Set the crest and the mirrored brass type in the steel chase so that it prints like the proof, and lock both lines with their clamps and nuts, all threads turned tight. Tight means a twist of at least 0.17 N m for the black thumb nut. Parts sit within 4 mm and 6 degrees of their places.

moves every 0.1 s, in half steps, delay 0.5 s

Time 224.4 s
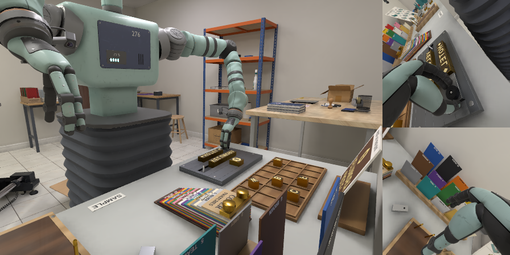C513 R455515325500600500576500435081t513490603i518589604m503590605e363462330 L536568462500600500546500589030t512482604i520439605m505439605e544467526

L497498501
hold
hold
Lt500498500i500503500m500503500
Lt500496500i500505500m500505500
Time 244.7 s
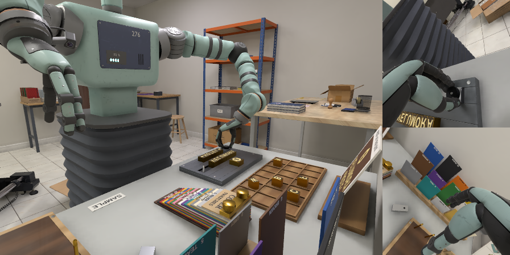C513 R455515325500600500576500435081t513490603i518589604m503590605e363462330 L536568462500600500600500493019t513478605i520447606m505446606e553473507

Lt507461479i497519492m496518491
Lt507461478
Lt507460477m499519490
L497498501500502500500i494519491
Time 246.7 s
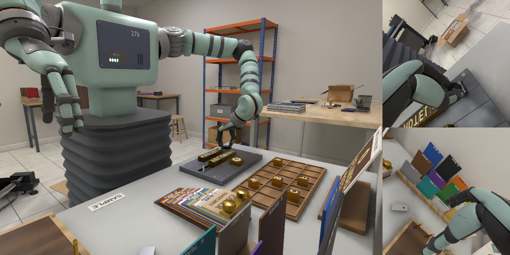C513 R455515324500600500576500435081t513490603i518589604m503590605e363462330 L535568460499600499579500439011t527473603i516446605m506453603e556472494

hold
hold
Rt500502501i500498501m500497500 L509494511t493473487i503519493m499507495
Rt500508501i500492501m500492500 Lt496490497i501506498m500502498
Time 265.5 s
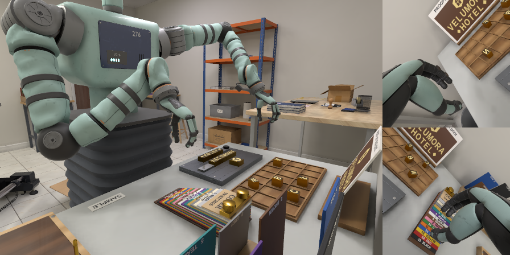C513 R494541386500600500573500432035t513516604i518563605m503563605e420537373 L576541464500600500424500565034t513484605i520437605m505437606e538446530

R440496412
R440496412500504500500
R438498411499506502500
R437498413
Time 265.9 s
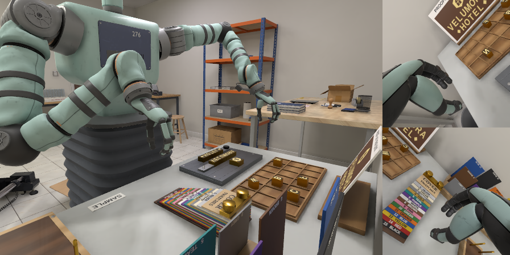C513 R479539363500600500571500429035t513516604i518563605m503563605e399532357 L576541464500600500424500565034t513484605i520437605m505437606e538447530

R439496414498504499500
R440498412498506499500
R440498412
R439498414498504499500
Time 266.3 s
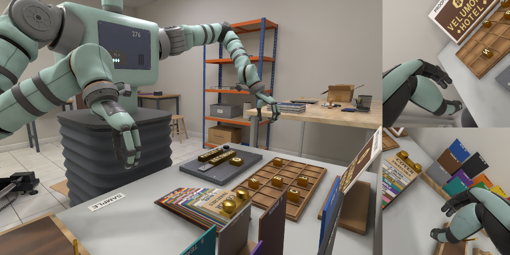C513 R465538343500600501568500427035t513516604i518563605m503563605e379522348 L576541464500600500424500565034t513484605i520437605m505437606e538447530

R439498414500506500500
R439498414500506500500
R439498414497504501500e477482507
R439498414497504501500
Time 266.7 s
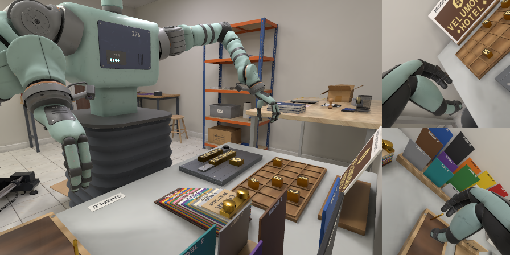C513 R454538326500600501566500425035t513516604i518563605m503563605e366514347 L576541464500600500424500565034t513484605i520437605m505437606e538447530

R441498414498506499500
R441498414
R439500414499504502500
R439502414499506502500e511494487
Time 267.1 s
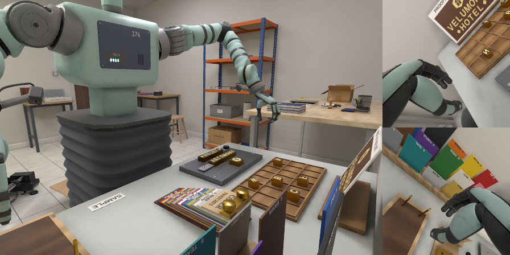C513 R441538306501600501563501423035t513516604i518563605m503563605e356505348 L576541464500600500424500565034t513484605i520437605m505437606e538447529

R441502414
R441504414498504499500
R444510419497506501500
R449524428
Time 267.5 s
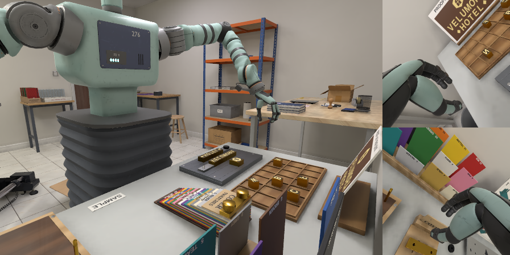C513 R426539284501600501561500421035t513516604i518563605m503563605e353500347 L576541464500600500424500565034t513484605i520437605m505437606e538447529

R466546449499502502500
R486574479
R498578499
R503564505
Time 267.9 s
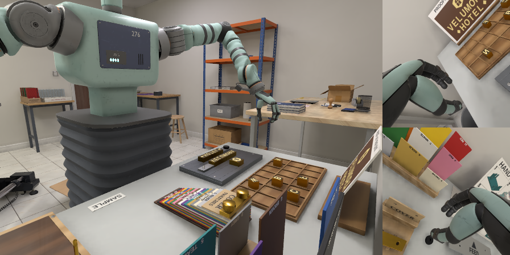C513 R413540264501600500558500419035t513516604i518563605m503563605e358499342 L576541464500600500424500565034t513484605i520437605m505437606e538447529

R503540505
R501516504
hold
hold
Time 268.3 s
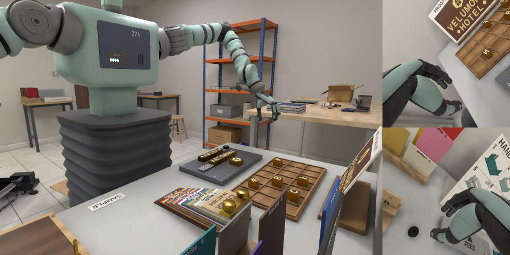C513 R406553255500600501557501418035t513516604i518563605m503563605e365505341 L576541464500600500424500565034t513484605i520437605m505437606e538447530

hold
R499508502
R499520502
R499528504
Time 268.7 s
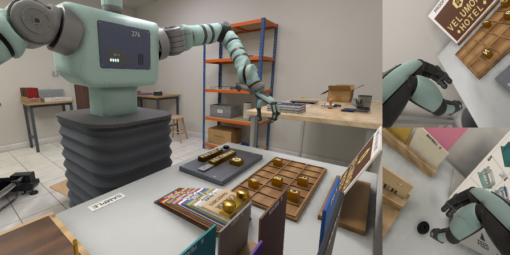C513 R407560256500600500557500418035t513516604i518563605m503563605e367507341 L576541464500600500424500565034t513484605i520437605m505437606e538446530

R499532504
R501534503
R499532502
R499526504
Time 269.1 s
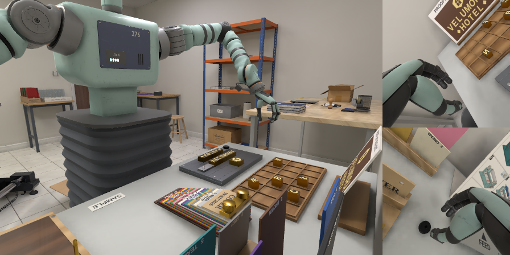C513 R406562256500600500557501418035t513516604i518563605m503563605e367508341 L576541464500600500424500565034t513484605i520437605m505437606e538446530

R499518502
R499508502
hold
hold
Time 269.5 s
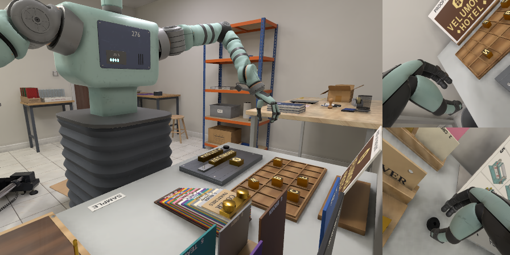C513 R407570256500600500557501418035t513516604i518563605m503563605e370511342 L576541464500600500424500565034t513484605i520437605m505437606e538446530

Rt500506500i500495500m500494500
Rt500510500i500489500m500489500
Rt500504500i500498500m500499500
Rt501509498i500496499m500498499
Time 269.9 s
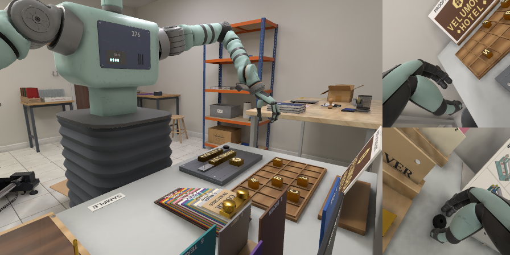C513 R407574256500600500557500418035t513516604i518563605m503563605e372512342 L576541464500600500424500565034t513484605i520437605m505437606e538446530

Rt501513496i500493498m500496498
Rt501513497i500491498
hold
hold
R499482502t501511497i499491498
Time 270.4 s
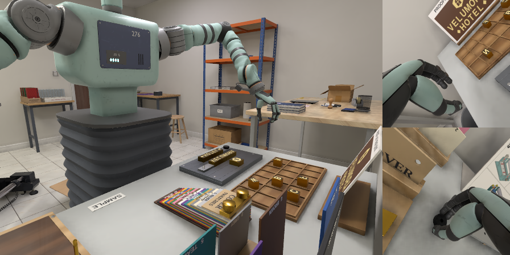C513 R407574256500600500557500418022t513522604i518556605m503556605e372512342 L576541464500600500424500565034t513484605i520437605m505437606e538446530

R499454502
R499424502
R497402501
R498390499
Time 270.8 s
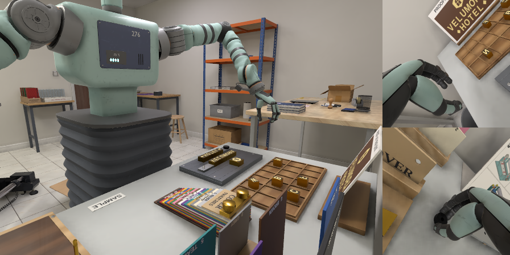C513 R407574256500600500557500418018t513526604i518556605m503555604e372512342 L576541464500600500424500565034t513484605i520437605m505437606e538446530

R499388502e471458491
R512406521501494498500
R534438553501480498500
R549464578500468500500
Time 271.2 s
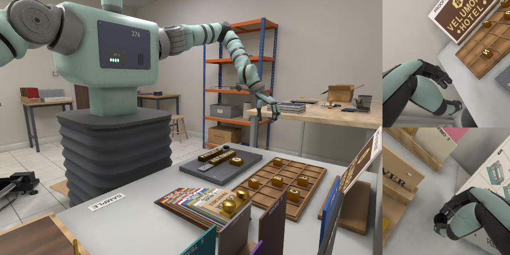C513 R407562256500600500557500418017t512526604i518556605m503555604e365507342 L576541464500600500424500565034t513484605i520437605m505437606e538446530

R558480589500464500500
R561490593501464498500
R561494593503462499500
R561496593503462499500e495510511
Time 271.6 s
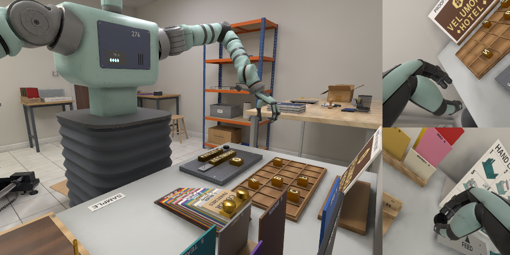C513 R409541259500600500560500420017t512526604i518556605m503555604e358499342 L576541464500600500424500565034t513484605i520437605m505437606e538447530

R559496592501462498500e499512510
R561496593501462498500e503508503
R561498594503462499500e507508498
R559498594503462499500t503511497i499491497e513510493
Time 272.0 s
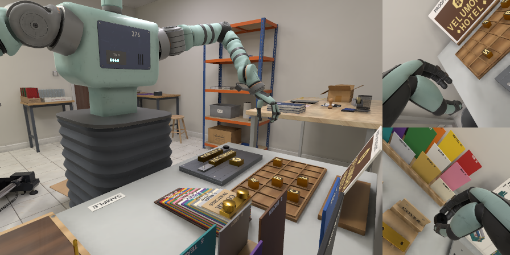C513 R420537276500600499577500436017t512526604i518556605m503555604e354499345 L576541464500600500424500565034t513484605i520437605m505437606e538447530

R561498593503462499500e520510490
R561498593501462498500e525512487
R561498593501462498500e532516485
R561500593503462499500e541518482
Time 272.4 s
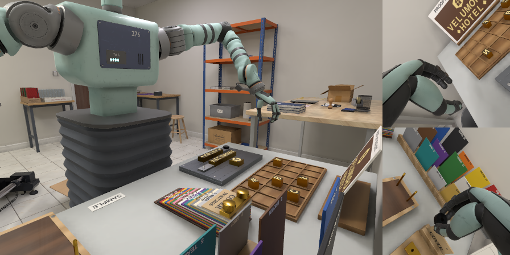C513 R435537299500600499593500463017t512526604i518556605m503555604e353501347 L576541464500600500424500565034t513484605i520437605m505437606e538447529

R561498593501462498500e548520480
R562498595501462498500e555524479
R561498593503462499500e565526480
R561498593503462499500e572526483
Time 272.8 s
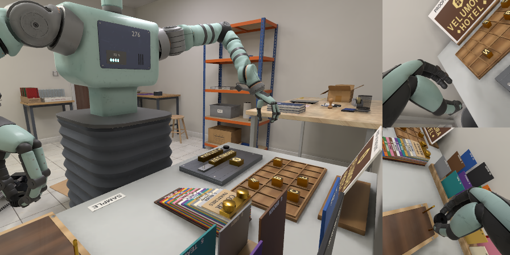C513 R448537319500600499600500491017t514525604i517556605m503554604e359504344 L576541464500600500424500565034t513484605i520437605m505437606e538447529

R561500593501462498500e580528485
R563500593501462498500t500512497m500498500e587530490
R562500595503462499500e594528494
R561502594503464499500e598526501
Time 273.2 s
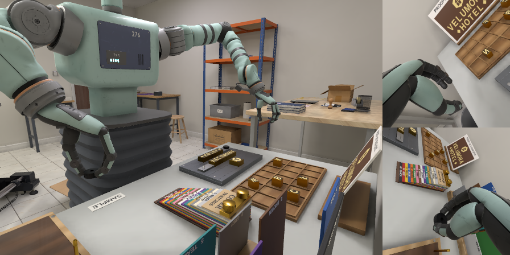C513 R462538339500600499598500519017t514525604i517556605m503554604e370508340 L576541464500600500424500565034t513484605i520437605m505437606e538447530

R561504593501464498500e599524510
R561506593501462498500e603520518
R559506592500462500500e604518524
R559510592500462500500e601516534
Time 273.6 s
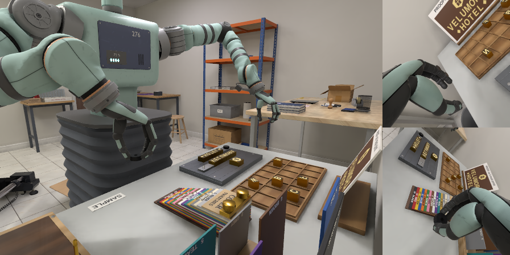C513 R475538360500600499589500546017t513525604i517556605m503555605e389514337 L576541464500600500424500565034t513484605i520437605m505437606e538447530

R559514592501464498500
R556524589501466498500
R552538581503468499500
R544556568503472499500
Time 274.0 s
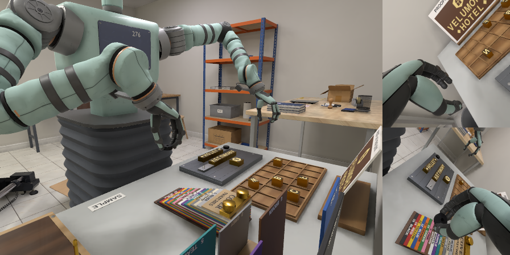C513 R487540378500600500575500566017t512526604i517556605m503555605e406518339 L576541464500600500424500565034t513484605i520437605m505437606e538446530

R532572552501478498500e533528563
R523570539501484498500
R516556528501490498500
R509536518499494497500
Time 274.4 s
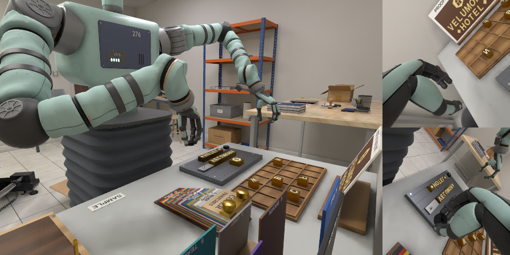C513 R502545400499600499551501586017t512526604i517556605m503555605e431521351 L576541464500600500424500565034t513484605i520437605m505437606e538446530

R501514509
R497502501501500498500
hold
hold
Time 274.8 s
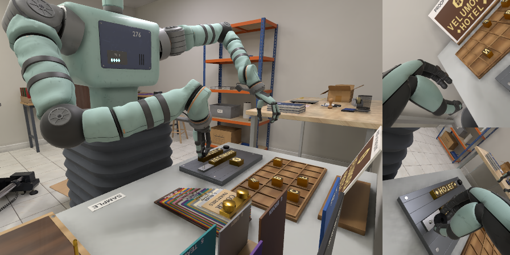C513 R509560411499600500537500593017t512526604i517556605m503555605e437525362 L576541464500600500424500565034t513484605i520437605m505437606e538446530

R497500497
R495504494
R495504496
hold
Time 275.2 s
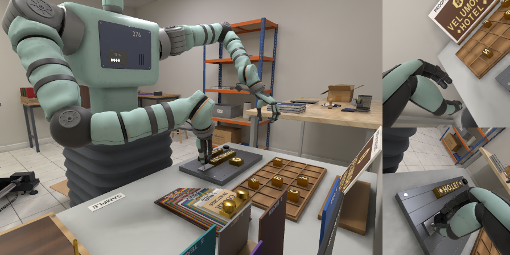C513 R510564412500600500535500594017t512526604i517556605m503555605e437526363 L576541464500600500424500565034t513484605i520437605m505437606e538446530

R498498499
R498500499
R498502499
R498502499
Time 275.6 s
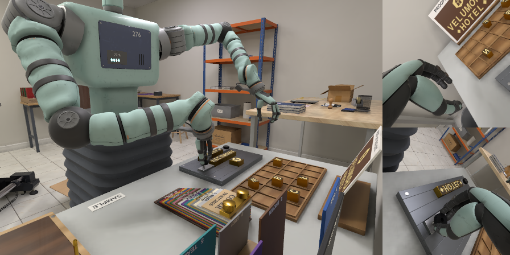C513 R510565412500600500535500594017t512526604i517556605m503555605e437526363 L576541464500600500424500565034t513484605i520437605m505437606e538446530

R497502501
R497502501
R498504499
R498502499
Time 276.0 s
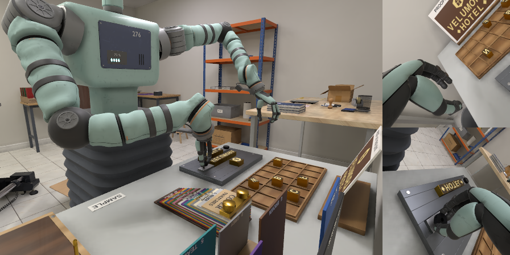C513 R510565412500600500535500594017t512526604i517556605m503555605e437526363 L576541464500600500424500565034t513484605i520437605m505437606e538446530

R498500499
hold
hold
R498500499500538500500t502513496i500490498m501497499
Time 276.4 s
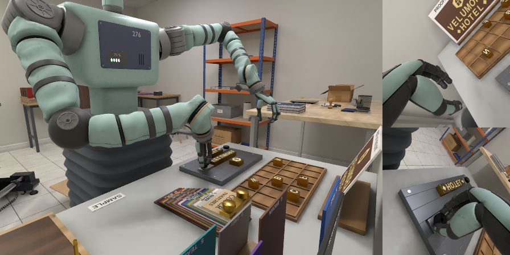C513 R510567412500600500535500594017t512526604i517556605m503554605e436527364 L576541464500600500424500565034t513484605i520437605m505437606e538446530

R498500499500576500500t502514495i500490497e454522498
R498500499500590500500e454522500
R497500501500596500500e457530524
R497498501501598498500
R499498502499598497500
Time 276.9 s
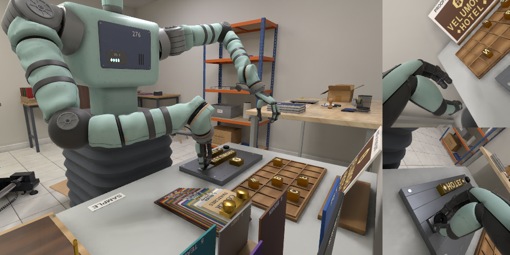C513 R510567412500600500539500592017t513525604i517556605m503554605e434528364 L576541464500600500424500565034t513484605i520437605m505437606e538446530

R499498502498600499500
R498498499500598500500e485524615
R498498499500594500500e507506578
R498498499498582499500e523496547
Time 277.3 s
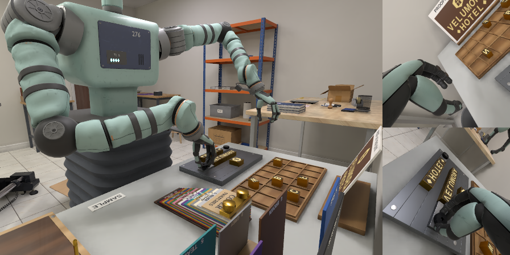C513 R510567412499600500589501546017t512526604i518555605m504554605e424535370 L576541464500600500424500565034t513484605i520437605m505437606e538447530

R498498499497550497500t504515496
Re508498509
hold
R498496499500500500500
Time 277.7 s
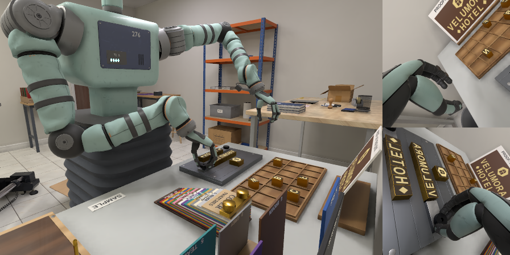C513 R510567412499600501599501483017t512525604i518555605m504554605e420540388 L576541464500600500424500565034t513484605i520437605m505437606e538447530

hold
R498498499t503511496i500493498m500498499 Li500501500m500501500
Rt501504499i500498500m500499500
Rt500499500i500501500m500501500
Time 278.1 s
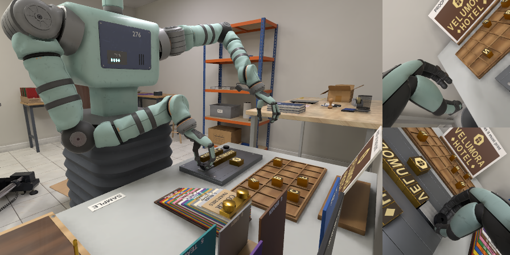C513 R510567412500600500584500446017t512525604i518555605m504554605e423540395 L576541464500600500424500565034t513484605i520437605m505437606e538447529

Rt500499500i500501500m500502500
Rt500498500i500502500m500502500
Rt500498500i500502500m500503500
Rt500493500i500506500m500506500
Rm500506500
Ri500503500
hold
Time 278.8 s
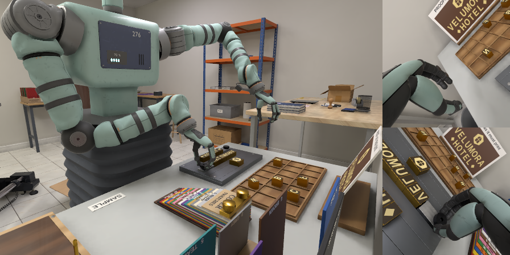C513 R510567412500600500584500446021t512523604i518557605m504556605e423540395 L576541464500600500424500565033t513484605i520438605m505438605e538447529

R498492499
R497472497e511496491
R494446492e519492479
R484430478500502500500e518492470
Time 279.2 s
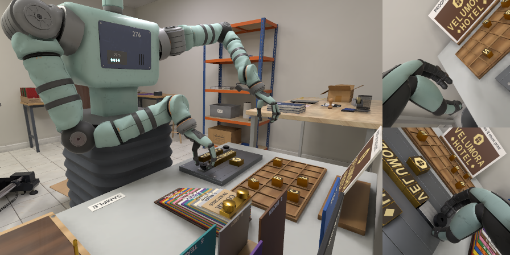C513 R510567412500600500584500446032t512517604i518562605m504561605e423540395 L576541464500600500424500565033t513484605i520438605m505438605e538447530

R473424460e513494460
R464432442500504500500e497498461
R460446435e482502476
R471468458e486502491 Le498508506
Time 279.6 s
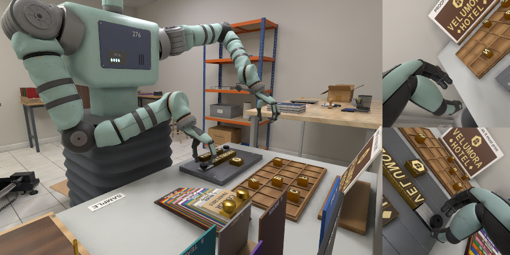C513 R510563412500600500584500446034t512516604i518562605m504562605e424539394 L576541464500600500424500565033t513484605i520438605m505438605e538447530

R488488486499502502500e497500501
Le497514510
Le493518515
hold
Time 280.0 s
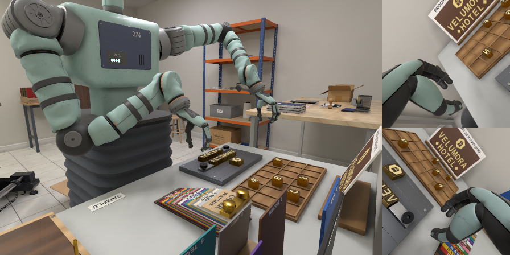C513 R503547400501600500583500445034t512516604i518562605m504562605e424539385 L576541464500600500424500565033t513484605i520438605m505438605e538447530

Le495514511
hold
Le494516513
hold
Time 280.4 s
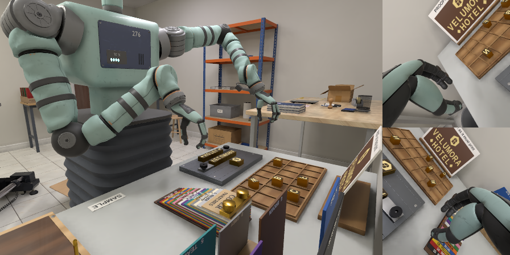C513 R502546398500600500583500444034t512516604i518562605m504562605e423539385 L576541464500600500424500565033t513484605i520438605m505438605e537449532

Le495518511
Le495520511
R498498499 Le491522514
Le492530512
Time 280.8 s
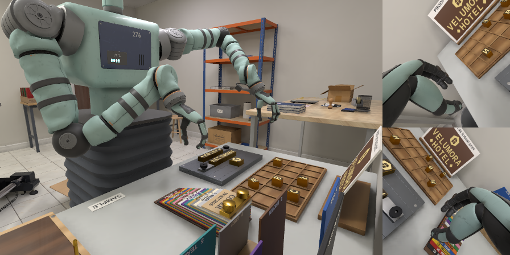C513 R502546398500600500583500444034t512516604i518562605m504562605e423539385 L576541464500600500424500565033t513484605i520438605m505438605e537451533

Le488532517
Le489536515
Le483548520
Le481562521
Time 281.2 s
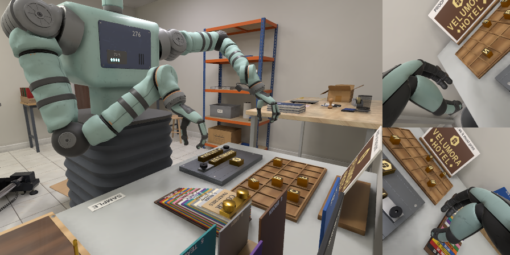C513 R502546398500600500583500444034t512516604i518562605m504562605e423539385 L576541464500600500424500565033t513484605i520438605m505438605e535456537

Le474580521
L499496497e469594518
R488494484 L488500490501496498500e470594509
R468486448500502500500 L464506474500490500500e483574495
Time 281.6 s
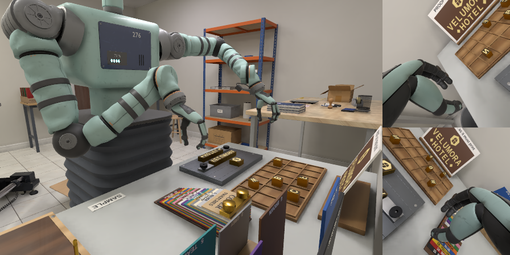C513 R502546398500600500583500444034t512516604i518562605m504562605e423539385 L576541464500600500424500565033t513484605i520438605m505438605e532464541

R449484421500504500500 L443510455500484500500
R443486413500506500500 L426516441501478498500
R445490414500506500500 L417518436501476498500
R447492414498506499500 L415520436500476500500
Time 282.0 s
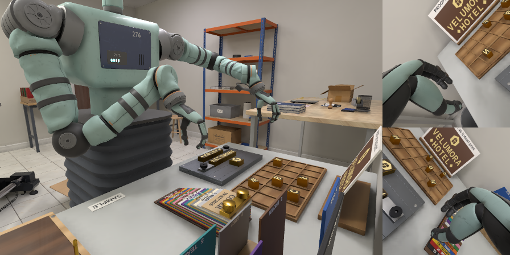C513 R502546398500600500583500444034t512516604i518562605m504562605e423539385 L576541464500600500424500565033t513484605i520438605m505438605e527478544

R447494414 L416520434500474500500
R447494414500504500500 L416520434500474500500
R445494414500506500500 L414520433500474500500
R445494414500506500500e437478455 L413518435500474500500
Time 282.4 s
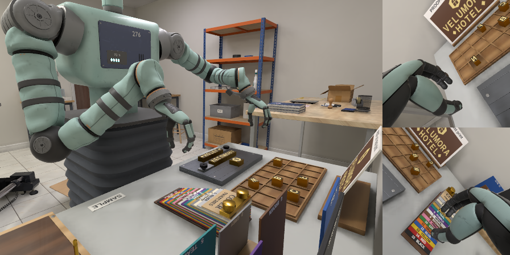C513 R490543379500600501581500441034t512516604i518562605m504562605e411540377 L560546452500600500414500552033t513484605i520438605m505438605e525500537

R447494416500504500500e437474455 L415518436500476500500
R449494421497504501500e440472464 L415520436500476500500
R456494432497504501500e450476474 L415520436500476500500
R466494447500504500500 L419518439500476500500
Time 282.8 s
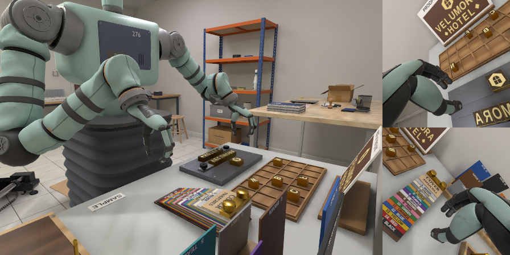C513 R480542362500600500579500439034t512516604i518562605m504562605e401538370 L544550439500600500407500536033t513484605i520438605m505438605e523517524

R477496466 L429518446500478500500
R490496486498502499500 L442514457500482500500
L462508473500490500500
L484502491500496500500
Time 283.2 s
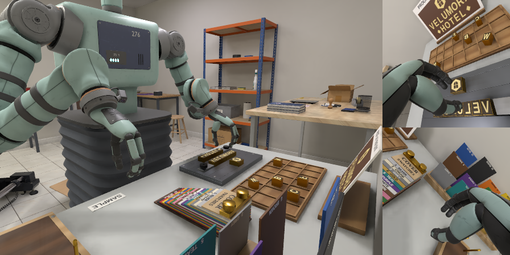C513 R468541342500600500577500436034t512516604i518562605m504562605e384532359 L523556422500600500401500515033t513484605i520438605m505438605e502539496

hold
hold
hold
hold
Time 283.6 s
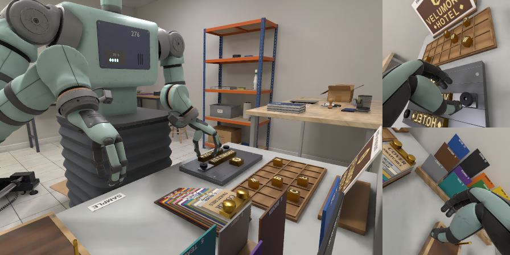C513 R465541337501600500576500435034t512516604i518562605m504562605e381530358 L511559412500600500400500502033t513484605i520438605m505438605e486543482

hold
L501496503
hold
hold
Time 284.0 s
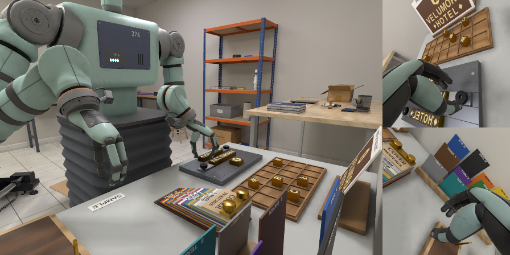C513 R465541337500600500576500435034t512516604i518562605m504562605e381530358 L510559412500600500400500501033t513484605i520438605m505438605e486543482

L499502504500492500500
L499506504500482500500e485500489
L499510502500476500500
L499514502500472500500
L497518503500476500500
L499518504500482500500
